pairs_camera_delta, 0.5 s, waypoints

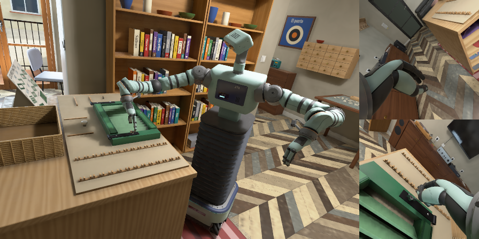R -252 26 1109, -13 90 40, 43 42 -80, 0, tips 28 67 79, 24 88 105, 5 33 57. L 432 169 850, -14 90 41, 76 -17 63, 12, tips 12 -27 104, 20 -51 105, 6 -52 105. Base. Camera 600, 13 -90 -40

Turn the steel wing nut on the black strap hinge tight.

R: position x=-16 y=+15 z=+18 thumb thumb_x=+0 thumb_y=-1 thumb_z=+1 index index_x=+0 index_y=+4 index_z=-2 middle middle_x=+0 middle_y=+0 middle_z=-3 | L: position x=+0 y=+0 z=+0 rotation rx=+0.2 ry=+0.2 rz=-0.3 grip=-1 thumb thumb_x=+0 thumb_y=+0 thumb_z=+0 index index_x=+0 index_y=+0 index_z=+0 middle middle_x=+0 middle_y=-1 middle_z=+0 | base forward=+0 left=+0 turn_left=+0.0
